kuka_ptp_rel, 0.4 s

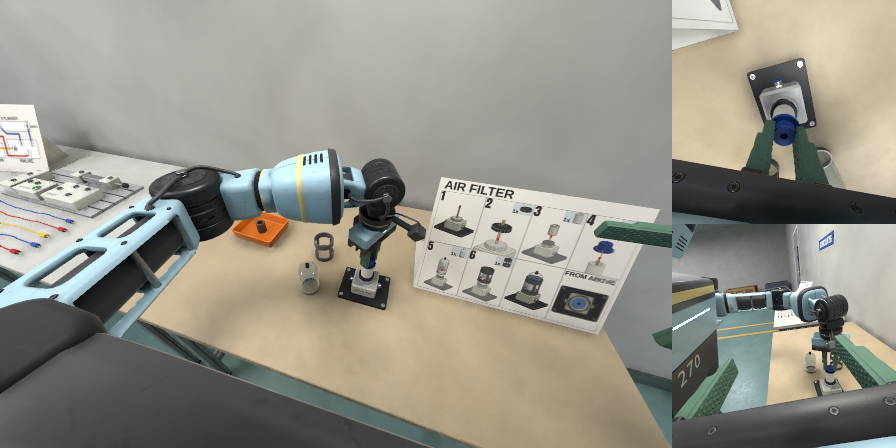R joints 34 43 17 125 -51 79 -40, 341 -230 1226, 6 100 -7, 99 -5 9, 110. L joints 100 16 -87 87 -96 92 -49, 492 37 986, 0 1 -100, -87 49 0, 21. Torso joints 480. Base. Head 15 42. Camera 141 23 1409, 71 20 -67, 26 -96 0

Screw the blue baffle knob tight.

R: PTP_REL {A1 -0.03, A2 0.01, A3 0.04, A4 0.11, A5 0.00, A6 -0.04, A7 0.06}
L: PTP_REL {A1 0.78, A2 0.41, A3 -1.12, A4 0.84, A5 0.54, A6 -1.11, A7 -46.87}
L: GRIP(0.0)
